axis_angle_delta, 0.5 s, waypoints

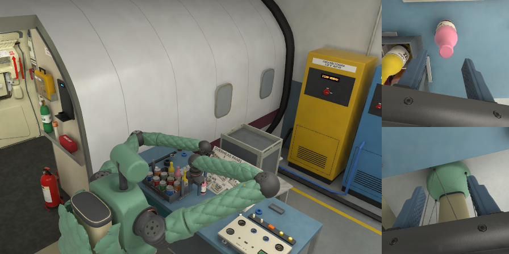R 500 -65 241, 0 0 -100, 0 -100 0, 60. L 734 86 175, 0 0 -100, -25 -97 0, 50. Base. Camera -604 -1103 1447, 63 62 -46, 71 -70 3

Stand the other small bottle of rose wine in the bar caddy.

right position: 0.0 0.0 0.0
left position: 0.6 -0.1 -3.6; rotation: -0.99 -0.14 -0.01 0.6
